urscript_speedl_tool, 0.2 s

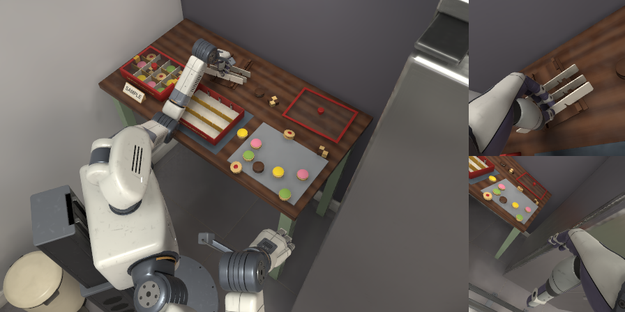R 54 903 312, 0 100 0, 58 0 81, 96, tips 15 -12 123, 21 106 124, 4 106 125, -13 107 122, -28 104 102. L -62 1177 1194, 0 100 0, -45 0 -89, 0, tips 15 -40 124, 24 -54 125, 6 -53 125, -10 -40 61, -21 -40 55. Base. Camera 1238, -1 83 55, 100 1 0

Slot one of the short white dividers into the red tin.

speedl(in_tool([0.000, 0.000, 0.000, 0.00, 0.00, 0.00]), a=5) # right
rq_move(0) # right
set_thumb([0.000, 0.000, 0.000]) # right
set_index([0.000, 0.000, 0.000]) # right
set_middle([0.000, 0.000, 0.000]) # right
set_ring([0.000, 0.000, 0.000]) # right
set_little([0.000, 0.000, 0.000]) # right
speedl(in_tool([-0.018, 0.084, -0.103, 0.03, -0.03, -0.77]), a=5) # left
rq_move(254) # left
set_thumb([0.000, 0.000, 0.000]) # left
set_index([0.000, 0.000, 0.000]) # left
set_middle([0.000, 0.000, 0.000]) # left
set_ring([0.000, 0.000, -0.013]) # left
set_little([-0.004, -0.002, -0.007]) # left
set_base([0.000, 0.000, 0.00])
